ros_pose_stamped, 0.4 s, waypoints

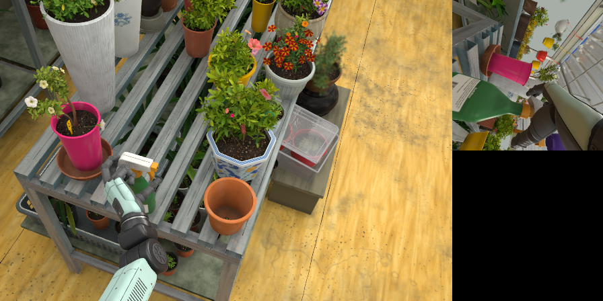R 559 -363 176, 18 -96 -20, 96 14 23, 92, tips 15 -7 124, 23 98 126, 6 101 125, -10 40 66, -21 39 59. Camera 172 61 1053, 22 -55 -81, -88 -48 8
pose: {position: {x: 0.5587, y: -0.3635, z: 0.1762}, orientation: {x: 0.561, y: 0.532, z: -0.344, w: 0.533}}
gripper: {position: 0.0921}
thumb: {thumb_x: 0.0153, thumb_y: -0.0075, thumb_z: 0.1240}
index: {index_x: 0.0235, index_y: 0.0984, index_z: 0.1257}
middle: {middle_x: 0.0061, middle_y: 0.1008, middle_z: 0.1254}
ring: {ring_x: -0.0095, ring_y: 0.0401, ring_z: 0.0657}
little: {little_x: -0.0211, little_y: 0.0389, little_z: 0.0588}

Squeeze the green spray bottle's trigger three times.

pose: {position: {x: 0.5613, y: -0.3629, z: 0.1451}, orientation: {x: 0.518, y: 0.606, z: -0.379, w: 0.470}}
gripper: {position: 0.0786}
thumb: {thumb_x: 0.0150, thumb_y: -0.0035, thumb_z: 0.1246}
index: {index_x: 0.0235, index_y: 0.0804, index_z: 0.1257}
middle: {middle_x: 0.0062, middle_y: 0.0991, middle_z: 0.1252}
ring: {ring_x: -0.0096, ring_y: 0.0400, ring_z: 0.0660}
little: {little_x: -0.0207, little_y: 0.0387, little_z: 0.0593}
